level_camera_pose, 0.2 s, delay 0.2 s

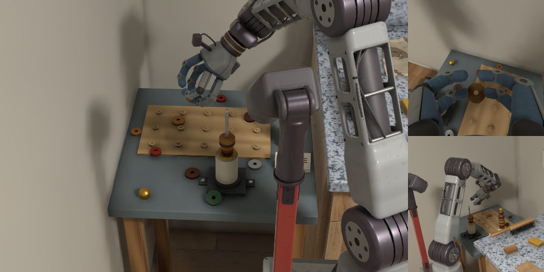R -64 940 1291, -68 71 -18, -26 -1 96, 15, tips 19 -20 129, 18 11 128, -18 21 131, -18 -22 131. Camera 1118, -1 64 77, 100 2 0
R484735573432571482474499596015t500500500i500500500m500500500r500500500

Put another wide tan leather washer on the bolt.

R492724552432571482473499596015m500491496r500509496
